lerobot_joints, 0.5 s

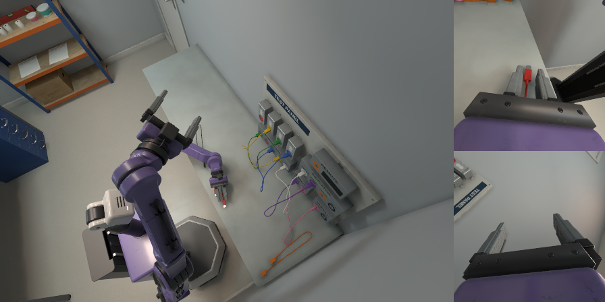R joints 157 2 104 33 89 81 -147, 406 61 784, 71 69 -16, -43 60 68, 94. L joints 69 54 94 110 115 62 -92, 399 28 34, -28 -82 -50, -95 32 0, 29. Torso joints 691. Base. Camera 388 -331 1235, 12 44 -89, 87 -48 -12
{"right_j1.pos": 157.0, "right_j2.pos": 1.6, "right_j3.pos": 104.2, "right_j4.pos": 32.9, "right_j5.pos": 89.3, "right_j6.pos": 81.5, "right_j7.pos": -146.9, "right_grip.pos": 100, "left_j1.pos": 69.3, "left_j2.pos": 53.5, "left_j3.pos": 94.4, "left_j4.pos": 110.3, "left_j5.pos": 115.1, "left_j6.pos": 62.4, "left_j7.pos": -92.4, "left_grip.pos": 31, "t1.pos": 690.6, "forward.pos": 0.0, "left.pos": 0.0, "turn_left.pos": 0.0}

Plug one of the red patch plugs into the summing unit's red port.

{"right_j1.pos": 157.0, "right_j2.pos": 1.6, "right_j3.pos": 104.2, "right_j4.pos": 32.9, "right_j5.pos": 89.3, "right_j6.pos": 81.4, "right_j7.pos": -147.0, "right_grip.pos": 100, "left_j1.pos": 67.6, "left_j2.pos": 52.3, "left_j3.pos": 93.5, "left_j4.pos": 109.4, "left_j5.pos": 114.7, "left_j6.pos": 60.1, "left_j7.pos": -92.7, "left_grip.pos": 31, "t1.pos": 690.6, "forward.pos": 0.0, "left.pos": 0.0, "turn_left.pos": 0.0}
